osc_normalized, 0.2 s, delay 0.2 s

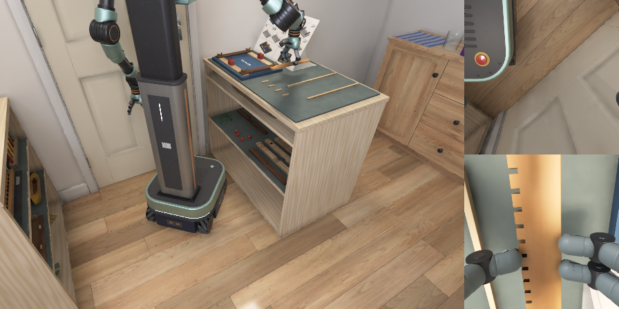R 375 -515 894, 1 1 -100, 71 71 1, 27, tips 0 -24 130, 12 21 131, -12 21 131. L 81 286 610, 0 6 -100, 3 100 6, 126, tips 0 75 145, 12 -74 147, -12 -74 147. Base. Camera -1184 -607 1480, 75 20 -62, 26 -97 0

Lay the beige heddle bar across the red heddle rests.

[0.120, 0.256, 0.001, 0.001, -0.012, -0.014, 0.81, 0.000, 0.000, 0.000, 0.000, 0.000, 0.000, 0.000, 0.000, 0.000, 0.000, 0.000, 0.000, 0.000, 0.000, 0.000, -1.00, 0.000, 0.000, 0.000, 0.000, 0.000, 0.000, 0.000, 0.000, 0.000, 0.000, 0.000, 0.000]
